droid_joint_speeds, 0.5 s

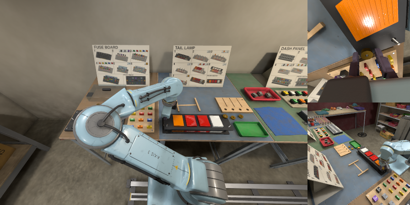R joints -82 57 -99 131 32 90 31, 380 115 72, -1 0 -100, -97 26 1, 35. Torso joints 432. Base. Camera 18 186 576, 66 1 -76, 2 -100 0

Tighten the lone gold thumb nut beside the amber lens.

[-0.15, -0.54, 0.36, 0.00, -0.07, -0.67, -1.36, 0.51, -0.002, 0.000, 0.000, 0.000]
